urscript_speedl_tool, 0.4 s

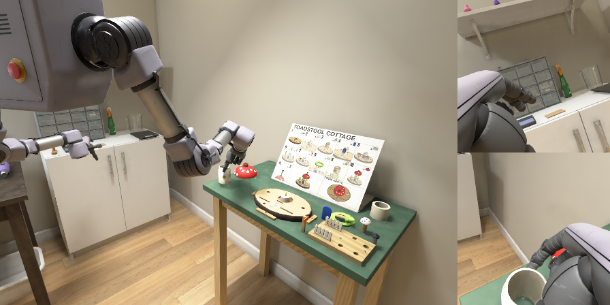R -12 437 1057, -42 91 4, 19 4 98, 28, tips 14 16 124, 23 75 125, 5 44 67, -12 41 59, -27 38 54. L -734 420 1258, -7 70 71, 50 64 -59, 96, tips 15 12 123, 26 -105 124, 5 -106 125, -16 -106 122, -40 -102 103. Base. Camera 528, 0 33 95, 100 -1 0

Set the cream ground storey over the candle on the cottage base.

speedl(in_tool([0.009, 0.001, -0.019, 0.00, 0.00, 0.00]), a=5) # right
rq_move(219) # right
set_thumb([0.000, 0.000, 0.000]) # right
set_index([0.000, 0.000, 0.000]) # right
set_middle([0.000, 0.001, -0.008]) # right
set_ring([0.000, 0.003, -0.006]) # right
set_little([0.000, 0.003, -0.006]) # right
speedl(in_tool([0.000, 0.000, 0.000, 0.00, 0.00, 0.00]), a=5) # left
rq_move(0) # left
set_thumb([0.000, 0.000, 0.000]) # left
set_index([0.000, 0.000, 0.000]) # left
set_middle([0.000, 0.000, 0.000]) # left
set_ring([0.000, 0.000, 0.000]) # left
set_little([0.000, 0.000, 0.000]) # left
set_base([0.000, 0.000, 0.000])
